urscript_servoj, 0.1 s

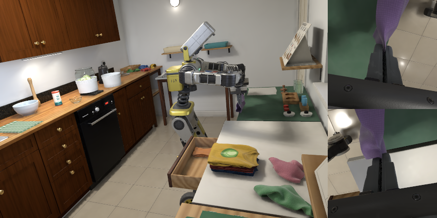R joints 86 27 -95 110 82 -85 -1, 387 -58 921, 5 -1 -100, 99 -10 5, 2. L joints 68 44 -73 112 74 -96 -31, 410 165 921, 4 0 -100, -99 10 -4, 3. Torso joints 425. Base. Camera 364 -1817 1501, -28 91 -31, 96 25 -14
servoj([1.5020, 0.4691, -1.6605, 1.9131, 1.4259, -1.4795, -0.0190]) # right
rq_move(250) # right
servoj([1.1832, 0.7737, -1.2716, 1.9614, 1.2873, -1.6737, -0.5470]) # left
rq_move(249) # left
set_torso([0.425])
set_base([0.000, 0.000, 0.0000])

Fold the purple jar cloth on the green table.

servoj([1.4697, 0.4689, -1.6717, 1.8842, 1.4115, -1.4540, -0.0441]) # right
rq_move(255) # right
servoj([1.1613, 0.7630, -1.2850, 1.9272, 1.2737, -1.6541, -0.5671]) # left
rq_move(255) # left
set_base([0.000, 0.000, -0.0003])
